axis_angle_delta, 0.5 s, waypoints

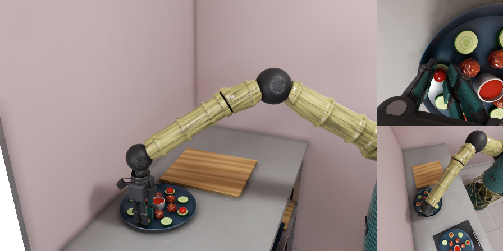R 896 81 837, 0 -1 -100, -10 -99 1, 24. Base. Camera 383 1049 1659, 31 -86 -41, -94 -33 -1

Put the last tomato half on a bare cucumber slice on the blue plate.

position: -0.1 0.0 0.0; rotation: 0.92 0.40 0.00 0.2; gripper: 3.5
base: 0.0 0.0 0.0
